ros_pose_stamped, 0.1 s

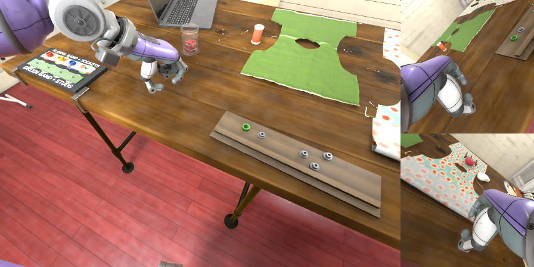R 297 -550 81, 0 -1 -100, 93 -36 0, 19, tips 17 23 106, 17 71 108, 6 43 74, -10 40 66. L 512 162 51, 3 -2 -100, -72 70 -4, 12, tips 17 -28 106, 18 -66 108, 7 -44 74, -10 -40 66. Base. Head 11 55. Camera 182 14 355, 56 11 -82, 20 -98 0
right_pose: {position: {x: 0.2969, y: -0.5505, z: 0.0806}, orientation: {x: 0.825, y: 0.565, z: -0.003, w: 0.002}}
right_gripper: {position: 0.0193}
right_thumb: {thumb_x: 0.0166, thumb_y: 0.0229, thumb_z: 0.1063}
right_index: {index_x: 0.0167, index_y: 0.0711, index_z: 0.1078}
right_middle: {middle_x: 0.0060, middle_y: 0.0433, middle_z: 0.0744}
right_ring: {ring_x: -0.0100, ring_y: 0.0401, ring_z: 0.0660}
left_pose: {position: {x: 0.5121, y: 0.1617, z: 0.0509}, orientation: {x: -0.388, y: 0.921, z: -0.016, w: 0.009}}
left_gripper: {position: 0.0118}
left_thumb: {thumb_x: 0.0171, thumb_y: -0.0280, thumb_z: 0.1063}
left_index: {index_x: 0.0175, index_y: -0.0659, index_z: 0.1076}
left_middle: {middle_x: 0.0065, middle_y: -0.0437, middle_z: 0.0742}
left_ring: {ring_x: -0.0100, ring_y: -0.0400, ring_z: 0.0660}
base: {forward: 0.0000, left: 0.0000, turn_left: 0.000}
head: {pan: 0.199, tilt: 0.960}

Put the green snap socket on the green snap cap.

right_pose: {position: {x: 0.2969, y: -0.5506, z: 0.0805}, orientation: {x: 0.825, y: 0.565, z: -0.002, w: 0.002}}
right_gripper: {position: 0.0192}
right_thumb: {thumb_x: 0.0165, thumb_y: 0.0231, thumb_z: 0.1070}
right_index: {index_x: 0.0161, index_y: 0.0710, index_z: 0.1077}
right_middle: {middle_x: 0.0057, middle_y: 0.0435, middle_z: 0.0746}
right_ring: {ring_x: -0.0100, ring_y: 0.0401, ring_z: 0.0654}
left_pose: {position: {x: 0.5001, y: 0.1129, z: 0.0508}, orientation: {x: -0.318, y: 0.948, z: -0.016, w: 0.008}}
left_gripper: {position: 0.0116}
left_thumb: {thumb_x: 0.0170, thumb_y: -0.0278, thumb_z: 0.1063}
left_index: {index_x: 0.0173, index_y: -0.0660, index_z: 0.1075}
left_middle: {middle_x: 0.0066, middle_y: -0.0431, middle_z: 0.0737}
left_ring: {ring_x: -0.0101, ring_y: -0.0402, ring_z: 0.0658}
base: {forward: 0.0000, left: 0.0002, turn_left: 0.000}
